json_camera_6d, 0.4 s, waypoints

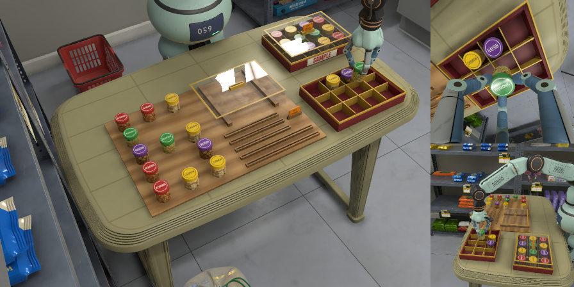R 471 -251 1450, 6 68 73, 84 36 -40, 39, tips 0 -28 146, 24 14 146, -24 14 146. Base. Camera 1048, -6 -68 -73
{"arm": {"position": [0.471, -0.251, 1.450], "rotation": [0.533, -0.642, 0.551, 0.844, 0.360, -0.397], "gripper": 0.039, "thumb": [0.000, -0.028, 0.146], "index": [0.024, 0.014, 0.146], "middle": [-0.024, 0.014, 0.146]}, "base": [0.000, 0.000, 0.000]}

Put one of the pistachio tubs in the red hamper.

{"arm": {"position": [0.483, -0.253, 1.450], "rotation": [0.533, -0.643, 0.549, 0.844, 0.357, -0.401], "gripper": 0.024, "thumb": [0.000, -0.009, 0.139], "index": [0.002, 0.001, 0.135], "middle": [-0.003, 0.001, 0.135]}, "base": [0.000, 0.000, 0.000]}
